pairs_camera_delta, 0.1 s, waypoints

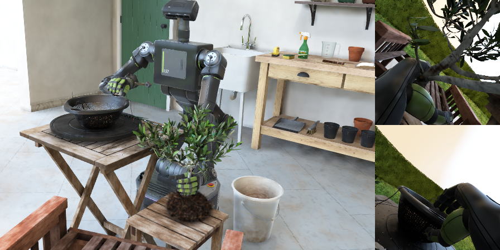R -324 -136 1733, -21 78 -59, -8 -61 -79, 42, tips 15 19 124, 21 75 125, 4 76 125, -12 76 122, -28 78 110. L -47 218 1465, -92 0 -40, -39 -9 91, 76, tips 15 -2 124, 21 -92 125, 4 -92 125, -12 -93 122, -28 -94 107. Camera 1268, 6 -95 -31

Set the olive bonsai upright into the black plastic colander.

R: position x=+0 y=+1 z=+0 rotation rx=+0.0 ry=-0.5 rz=-0.2 thumb thumb_x=+0 thumb_y=+0 thumb_z=+0 index index_x=+0 index_y=+0 index_z=+0 middle middle_x=+0 middle_y=+1 middle_z=+0 ring ring_x=+0 ring_y=+0 ring_z=+0 little little_x=+0 little_y=+0 little_z=+0 | L: position x=+0 y=+1 z=+0 rotation rx=+0.0 ry=+0.4 rz=+0.0 grip=-2 thumb thumb_x=+18 thumb_y=-11 thumb_z=+1 index index_x=+1 index_y=-9 index_z=-2 middle middle_x=+0 middle_y=-5 middle_z=+0 ring ring_x=+0 ring_y=-2 ring_z=+0 little little_x=+1 little_y=+0 little_z=-1
